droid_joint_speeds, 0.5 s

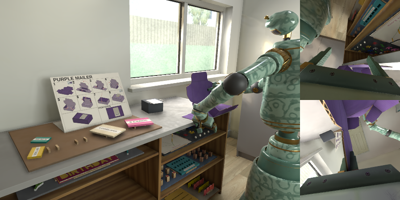R joints 45 16 -12 57 138 -101 -47, 584 -117 141, 8 100 -6, -98 9 16, 3. L joints 44 75 -77 101 137 -41 -88, 380 288 -12, 15 -70 -70, 99 11 10, 110. Torso joints 302. Base. Camera -157 1382 440, 66 -72 -23, -74 -68 1

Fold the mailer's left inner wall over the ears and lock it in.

[0.00, 0.00, 0.00, -0.01, 0.00, 0.00, 0.00, 1.00, 0.20, 0.06, -0.05, 0.37, -0.43, 0.08, 0.60, 0.00, 0.000, 0.000, 0.000, 0.000]
